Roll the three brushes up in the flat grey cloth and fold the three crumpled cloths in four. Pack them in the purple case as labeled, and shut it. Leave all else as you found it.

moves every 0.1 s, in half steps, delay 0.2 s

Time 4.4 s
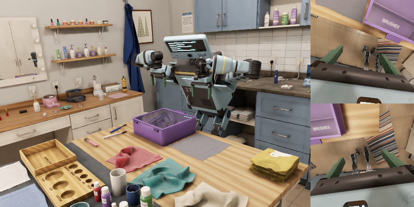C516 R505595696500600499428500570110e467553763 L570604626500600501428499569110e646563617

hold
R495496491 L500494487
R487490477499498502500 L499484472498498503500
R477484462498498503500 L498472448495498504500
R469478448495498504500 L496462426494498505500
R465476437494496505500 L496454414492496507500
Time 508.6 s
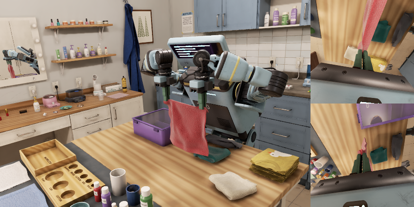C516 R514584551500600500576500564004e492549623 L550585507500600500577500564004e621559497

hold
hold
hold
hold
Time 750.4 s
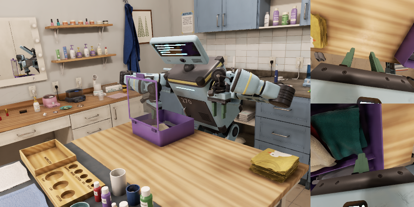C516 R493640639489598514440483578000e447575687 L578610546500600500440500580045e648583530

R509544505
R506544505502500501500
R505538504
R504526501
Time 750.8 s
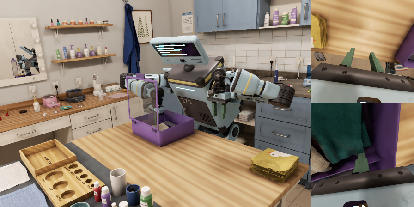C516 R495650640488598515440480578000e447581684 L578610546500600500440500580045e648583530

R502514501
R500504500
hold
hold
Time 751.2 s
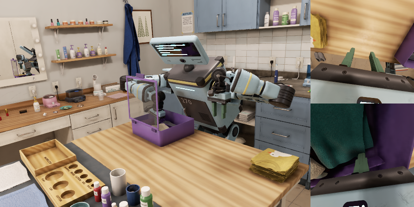C516 R496654640488598516440480578000e447583683 L578610546500600500440500580045e648583530

hold
hold
R500502500
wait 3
R499502502
R496502502
R492502504
R489502504
R489500504
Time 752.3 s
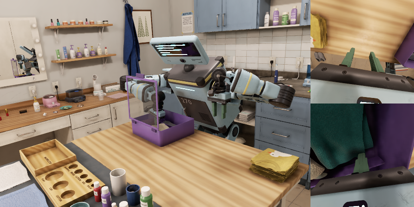C516 R495654640488598516440480577000e447583683 L578610546500600500440500580045e648583530

R491500505
R491500505
R490502503
R490502503
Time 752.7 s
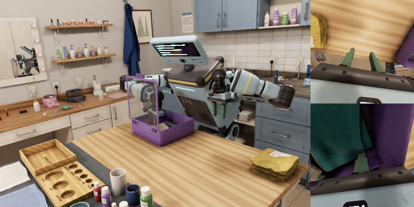C516 R493654641488598516440480578000e446583685 L578610546500600500440500580045e648583530

R490500503
R491500505
R491500505
R492500504
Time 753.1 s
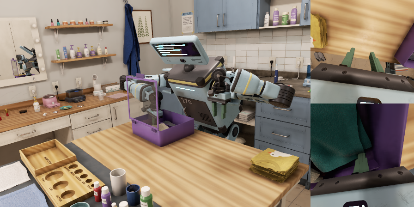C516 R491654642488598516440480578000e446583688 L578610546500600500440500580045e648583530

R494500501
R497502500
hold
hold
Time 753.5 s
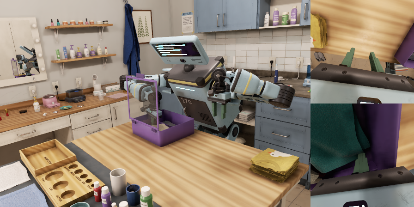C516 R490654643488598516440480578000e445583690 L578610546500600500440500580045e648583530

hold
R500490500
R501480498
R501468496
R498460493
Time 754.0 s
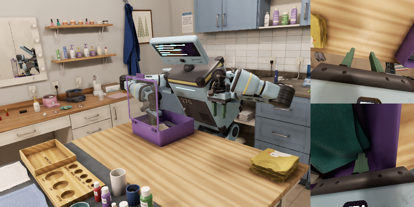C516 R490653643488598516440480578000e445583690 L578610546500600500440500580045e648583530

R495458491500500497500
R494458488498500496500
R493458487495500496500
R493458487495500496500
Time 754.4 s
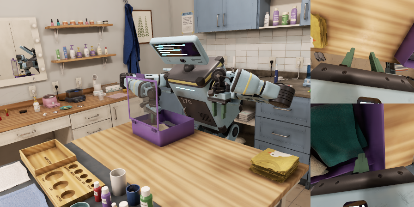C516 R490645641488598515440481578000e446578690 L578610546500600500440500580045e648583530

R493458487495500496500
R491458485495500496500e504472511
R491458485495500496500e504472511
R493460487495500496500
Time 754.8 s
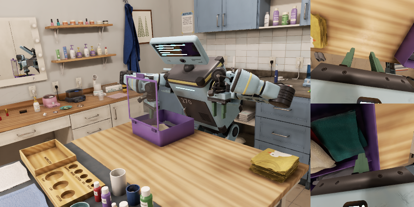C516 R488636639491599512439485578000e446574693 L578610546500600500440500580045e648583530

R493468489
R495478494498500499500
R498488496
hold
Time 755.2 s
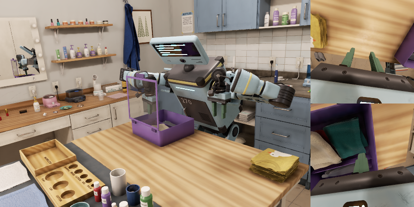C516 R486628636494599509439489578000e447570695 L578610546500600500440500580045e648583530

hold
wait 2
B496500500
B484500500
B469500501
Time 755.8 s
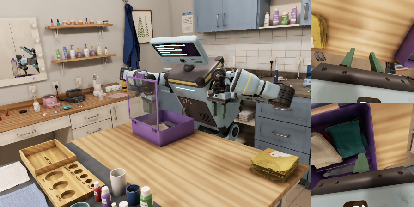C516 R486626635494599508439490578000e447569695 L578610546500600500440500580045e648583530

B455501501
B447501502
B446501501
B453500501
